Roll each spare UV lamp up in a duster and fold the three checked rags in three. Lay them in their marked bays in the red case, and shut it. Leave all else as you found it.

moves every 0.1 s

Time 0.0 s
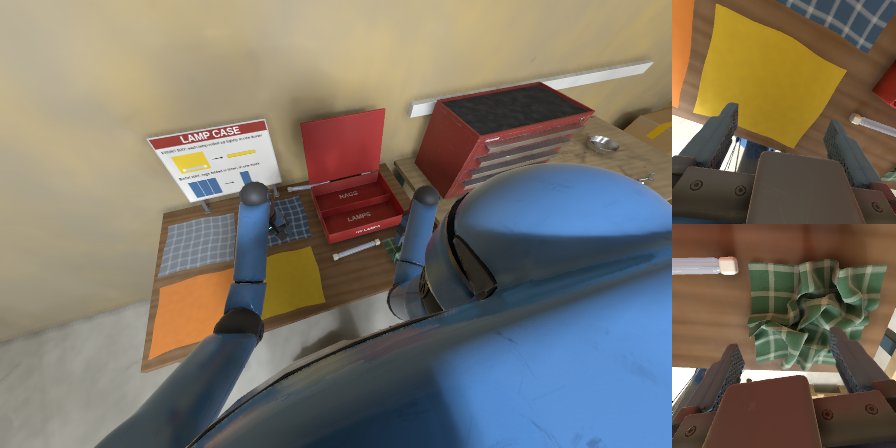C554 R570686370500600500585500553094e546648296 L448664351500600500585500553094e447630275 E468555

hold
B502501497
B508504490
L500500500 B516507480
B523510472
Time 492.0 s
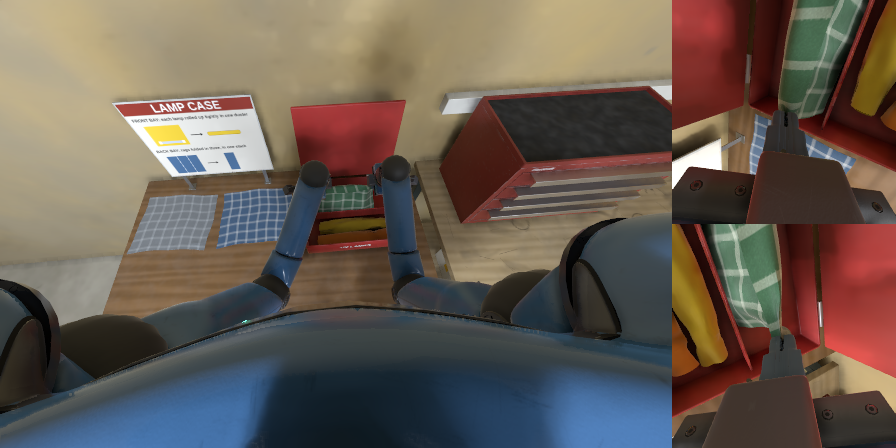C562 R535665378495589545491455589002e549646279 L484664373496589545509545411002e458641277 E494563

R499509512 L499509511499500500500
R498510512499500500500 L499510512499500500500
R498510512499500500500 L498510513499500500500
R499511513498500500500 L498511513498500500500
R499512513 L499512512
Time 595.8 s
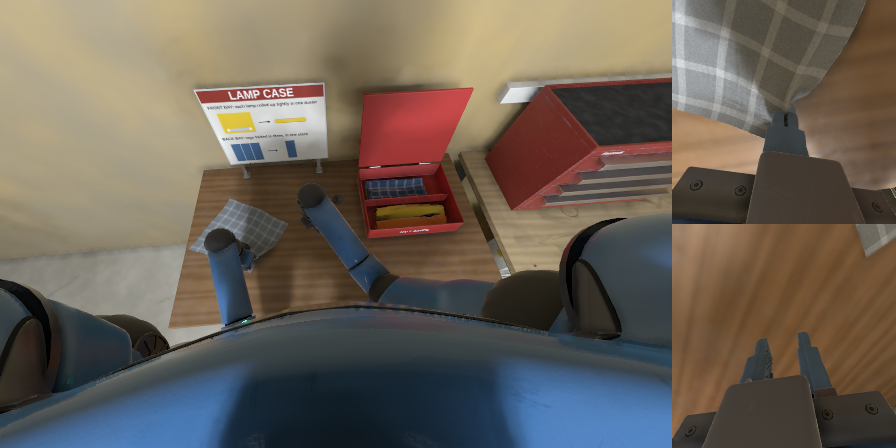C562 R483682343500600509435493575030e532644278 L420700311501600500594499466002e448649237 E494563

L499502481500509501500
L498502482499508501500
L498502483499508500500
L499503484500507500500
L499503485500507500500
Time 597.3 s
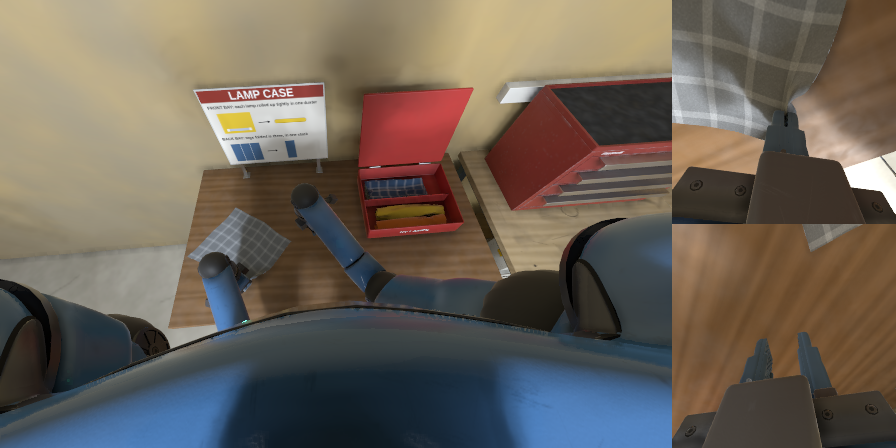C562 R477683342499600508431494572030e530643279 L419702296500600499583500444002e454646225 E494563

R470505496498492499500
R468508495498491499500
R467510494498491500500
R467511494498491500500
R469513494498492500500
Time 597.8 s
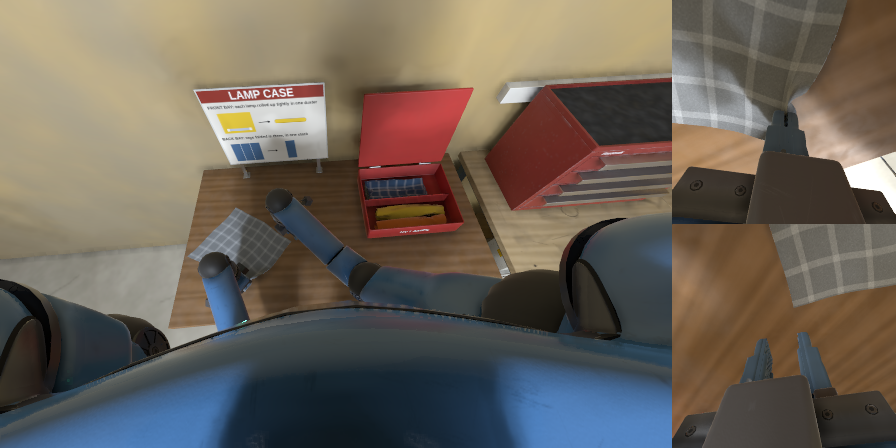C562 R459688339500600504420498560030e520638284 L419703296500600499583500444002e454646225 E494563

R472516495498493500500
R475518495498494500500
R480517496498496500500
R484514497499496500500
R491508498
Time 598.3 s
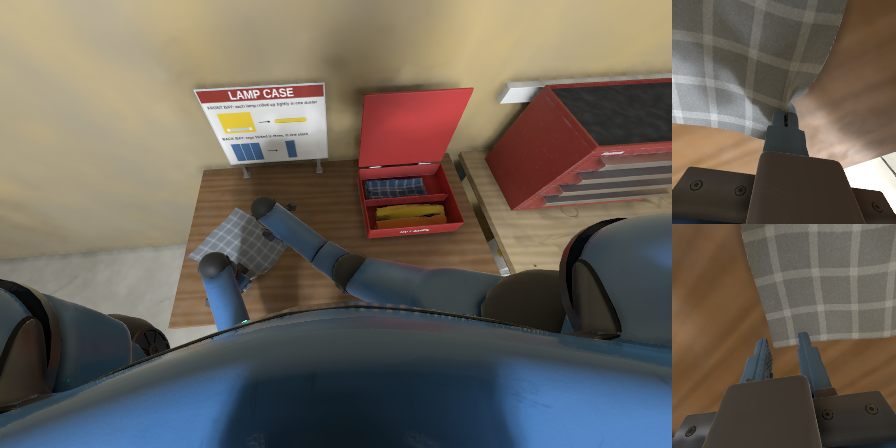C562 R448697337501600500414501552030e510632288 L419703296500600499583500444002e455646224 E494563

hold
hold
hold
R500503500
R500507501
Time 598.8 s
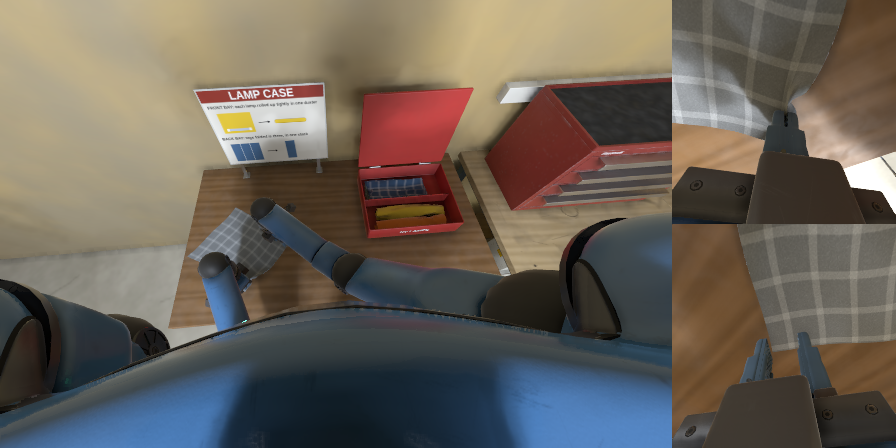C562 R447698337501600501414500552030e510631288 L419703296500600499583500444002e454646225 E494563

R501509501
R501510500
R501509500
R501508500
hold
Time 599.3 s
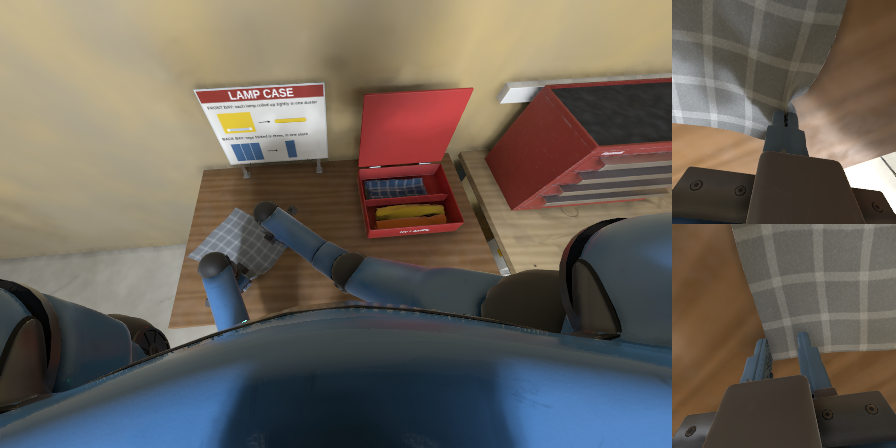C562 R448703337501600501414500552030e509631288 L419703296500600499583500444002e454646225 E494563

R500501500
hold
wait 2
R500502500
R500505500
R500504500
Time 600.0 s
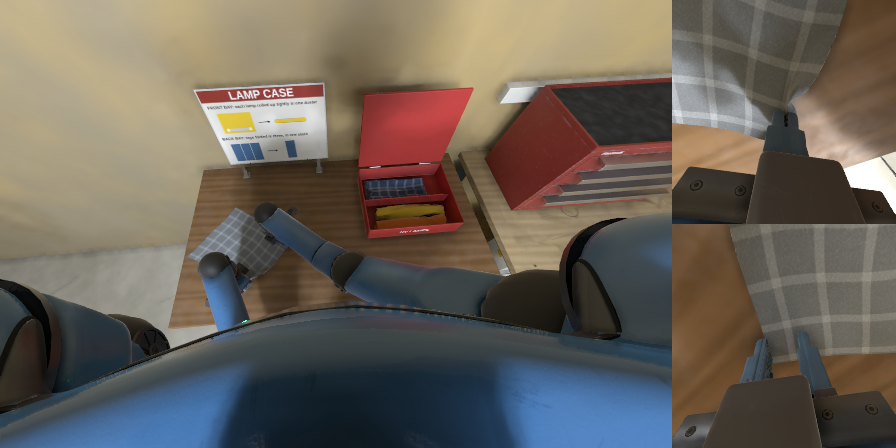C562 R448705337501600501414500552030e509631288 L419703296500600499583500444002e454646225 E494563

R500503500
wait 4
R500501500
hold
R500501499
hold
hold
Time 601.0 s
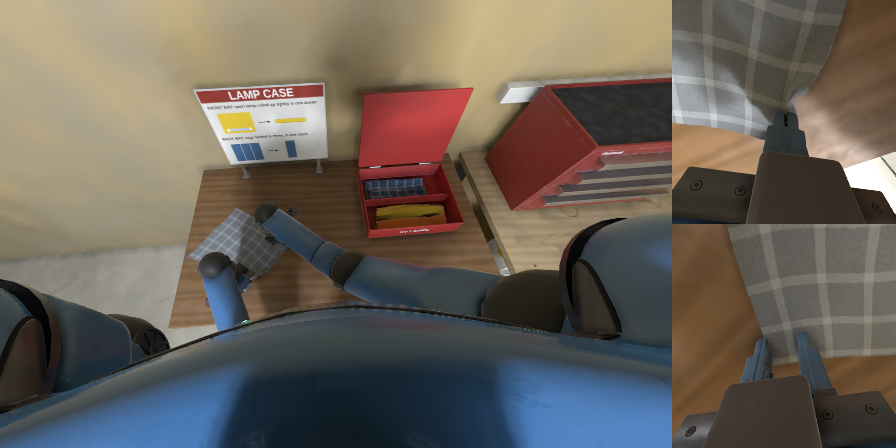C562 R447705337501600501414500552030e509631289 L419703296500600499583500444002e454646225 E494563

hold
R500502500499500500490
R500502500499500500490
R501501500500500500490
hold
hold
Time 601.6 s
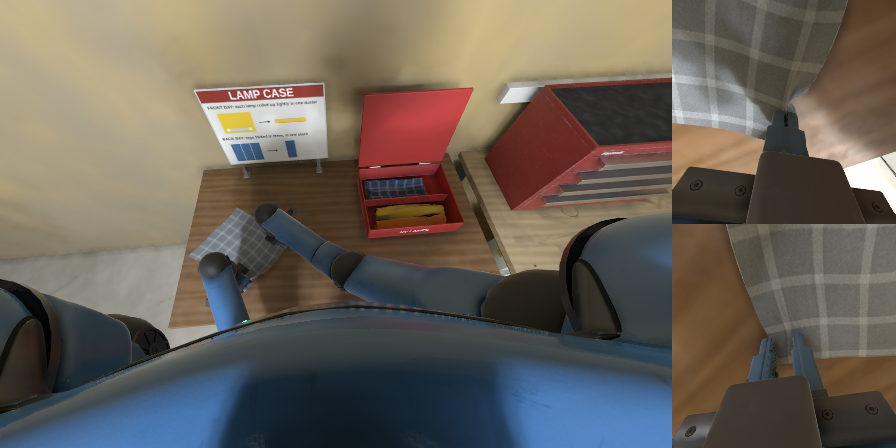C562 R448705337500600501414500552020e509630289 L419703296500600499583500444002e455646225 E494563

hold
R500502499500500500491
hold
R500501500500500500503
hold
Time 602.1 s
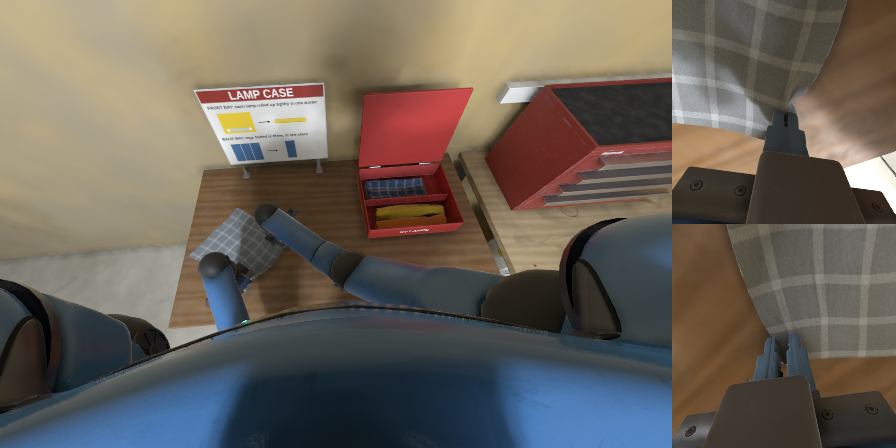C562 R447705337500600501414500552012e509631289 L419703296500600499583500444002e454646225 E494563

R500501500500500500496
hold
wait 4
R501502500
hold
R501501500
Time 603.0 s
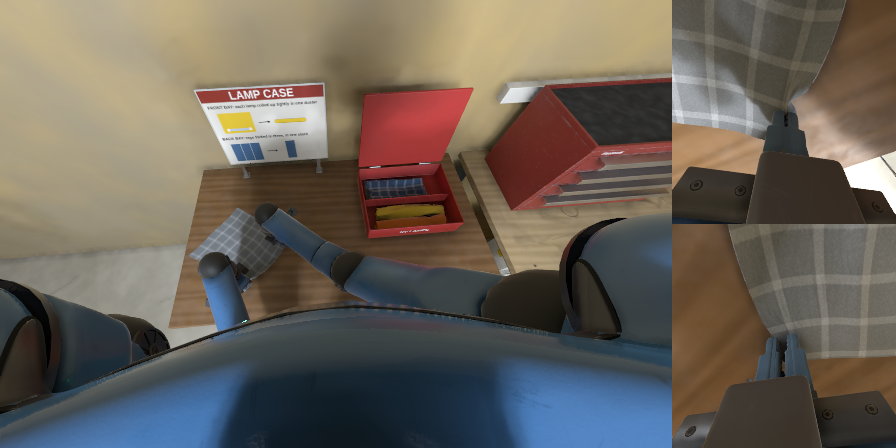C562 R447705337500600501414500552009e509631289 L419703296500600499583500444002e454646225 E494563

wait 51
R500500500
hold
hold
R500499500
R501498500
R501498500
hold
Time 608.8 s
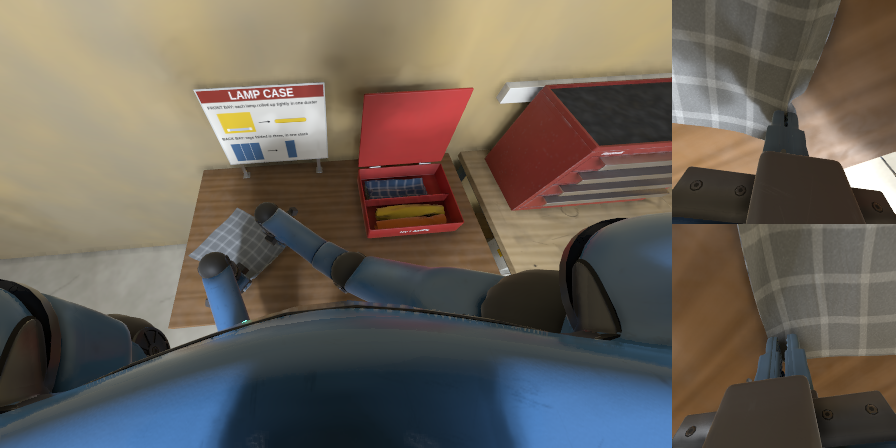C562 R448705337500600501414500552009e509631288 L419703296500600499583499444002e455646225 E494563

hold
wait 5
R499498499499500500504
R499496499499500500515
R499495500
R499495500500500500525
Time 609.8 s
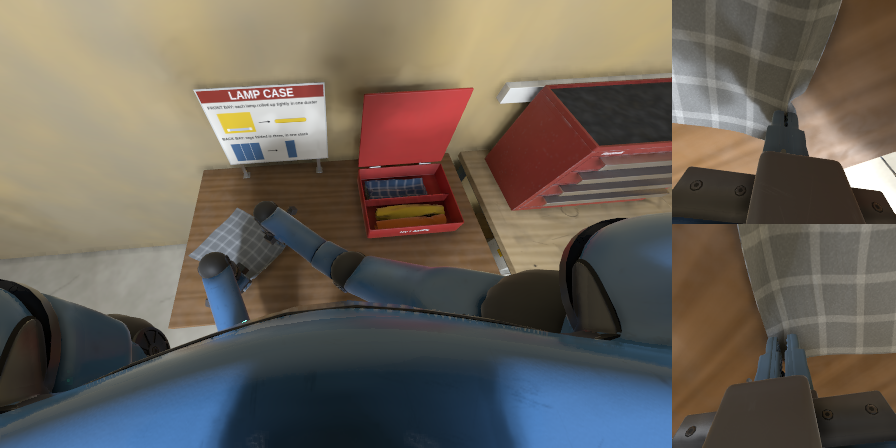C562 R447703337500600500414501552016e509631289 L419703296500600499583499444002e455646225 E494563

R498495499
R499495499
hold
hold
hold
hold
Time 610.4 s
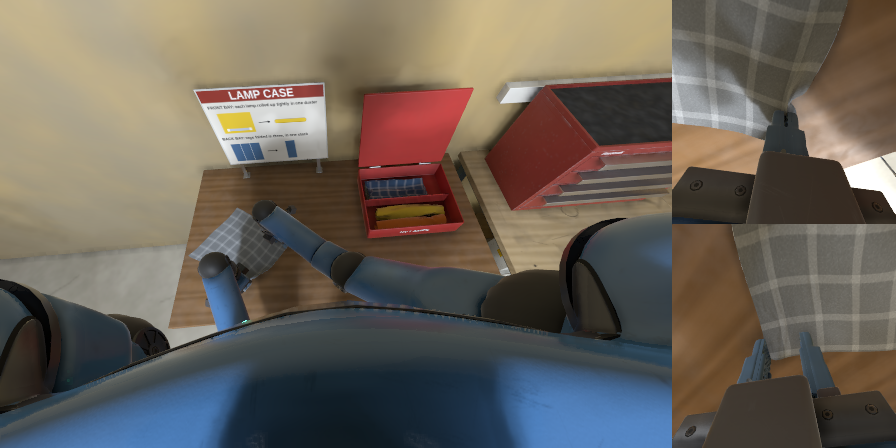C562 R447702337500600500414501552034e509631288 L419703296500600499583500444002e455646225 E494563

R499502499
R498503499
R498503498
R499503498
hold
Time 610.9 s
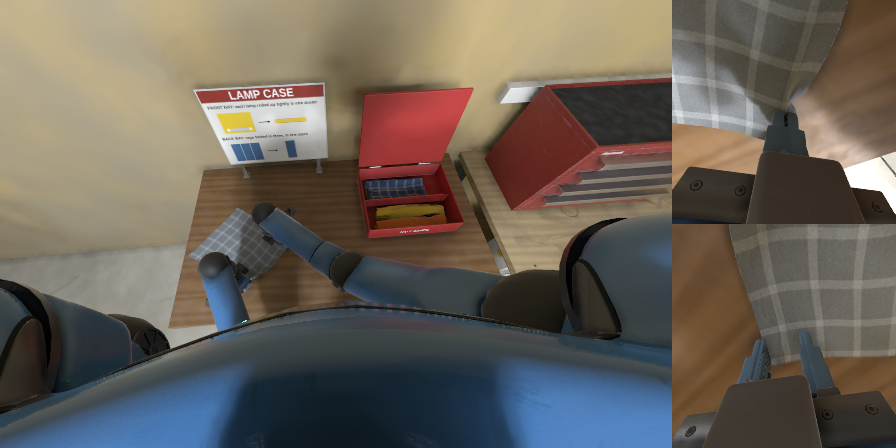C562 R446703336501600500414501552034e508630288 L419703296500600499583499444002e455646225 E494563

hold
R500500500
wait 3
R500501500
R500503500
R500504500
R500504500
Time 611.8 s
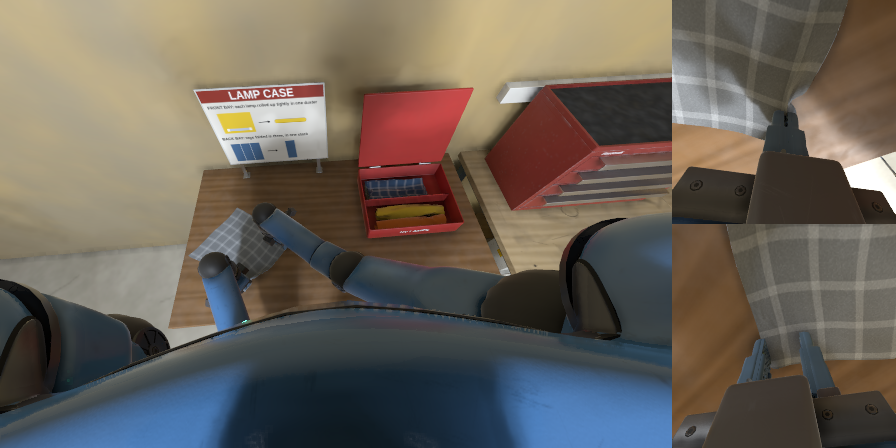C562 R446705336500600500414500552034e508630289 L419703296500600499583500444002e454646225 E494563

hold
hold
hold
R500501500
hold
hold
R500502500
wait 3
